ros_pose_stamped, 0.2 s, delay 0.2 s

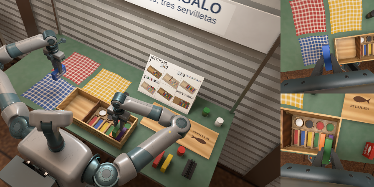R 430 -73 150, 0 -1 -100, 0 -100 1, 27. L 520 450 266, 0 0 -100, 0 -100 0, 27. Base. Camera -221 -472 1390, 59 26 -77, 49 -87 8
right_pose: {position: {x: 0.4299, y: -0.0729, z: 0.1496}, orientation: {x: 1.000, y: 0.002, z: -0.002, w: 0.003}}
right_gripper: {position: 0.0275}
left_pose: {position: {x: 0.5201, y: 0.4505, z: 0.2661}, orientation: {x: 1.000, y: 0.002, z: 0.001, w: 0.001}}
left_gripper: {position: 0.0274}
base: {forward: 0.0000, left: 0.0000, turn_left: 0.000}

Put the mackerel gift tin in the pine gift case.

right_pose: {position: {x: 0.4393, y: 0.0050, z: 0.1356}, orientation: {x: 1.000, y: -0.003, z: -0.001, w: -0.002}}
right_gripper: {position: 0.0207}
left_pose: {position: {x: 0.5203, y: 0.4504, z: 0.2665}, orientation: {x: 1.000, y: 0.002, z: 0.001, w: 0.001}}
left_gripper: {position: 0.0207}
base: {forward: 0.0000, left: 0.0001, turn_left: 0.000}
